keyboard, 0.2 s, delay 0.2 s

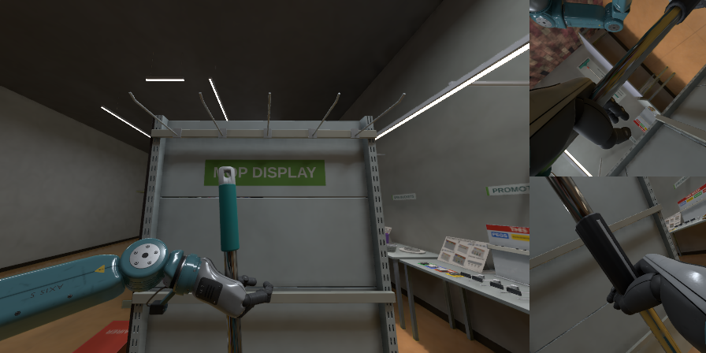R -53 468 380, -57 26 78, 76 -22 62, 0, tips 13 52 118, 20 40 119, 5 38 116. L -14 171 410, 61 16 78, -73 -25 63, 14, tips 14 -27 123, 23 -52 126, 2 -60 124. Base. Head 0 -10. Camera 611, 0 -17 99, 100 0 0

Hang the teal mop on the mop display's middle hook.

R> d8 r22 s1 l1 index -1 -1 -2 L> d8 r9 s2 x14 thumb 0 -3 -2 index 0 2 -2 middle 1 2 -1
